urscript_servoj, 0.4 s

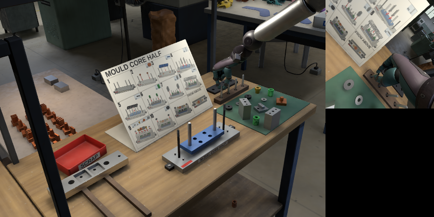R joints 23 81 38 66 -39 14 -19, 714 47 71, 0 0 -100, 86 51 0, 0, tips 15 34 125, 16 55 126, 6 44 74, -10 40 66, -22 39 60. Torso joints 880. Base. Camera -263 855 702, 76 -41 -50, -50 -87 -6
servoj([0.4020, 1.4182, 0.6713, 1.1467, -0.6740, 0.2379, -0.3310])
rq_move(255)
set_thumb([0.015, 0.034, 0.125])
set_index([0.016, 0.055, 0.126])
set_middle([0.006, 0.044, 0.074])
set_ring([-0.010, 0.040, 0.066])
set_little([-0.022, 0.039, 0.060])
set_torso([0.880])
set_base([0.000, 0.000, 0.0000])

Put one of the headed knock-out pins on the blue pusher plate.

servoj([0.4046, 1.3886, 0.6719, 1.1661, -0.6676, 0.2466, -0.3223])
set_thumb([0.016, 0.043, 0.122])
set_index([0.017, 0.047, 0.123])
set_middle([0.006, 0.044, 0.070])
set_ring([-0.010, 0.040, 0.061])
set_little([-0.021, 0.039, 0.057])
